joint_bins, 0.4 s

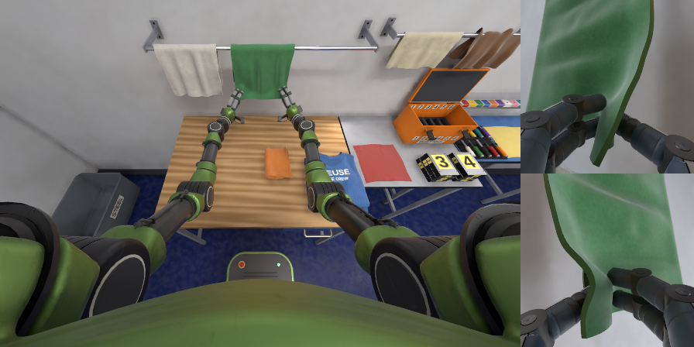R joints -1 33 56 77 -21 -95, 861 -105 1155, 70 47 53, -60 -1 80, 0, tips 0 -7 141, 12 9 143, -12 10 144. L joints -2 34 53 82 -20 -101, 862 97 1141, 71 -47 53, 60 0 -80, 0, tips 0 4 140, 12 -9 144, -12 -7 144. Torso joints 693. Base. Head 0 60. Camera 104 0 1681, 49 0 -87, 0 -100 0

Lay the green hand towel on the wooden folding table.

128 101 194 40 97 226 0 128 128 128 128 128 128 128 128 128 128 98 200 21 94 245 0 128 128 128 128 128 128 128 128 128 128 128 128 128 128 128
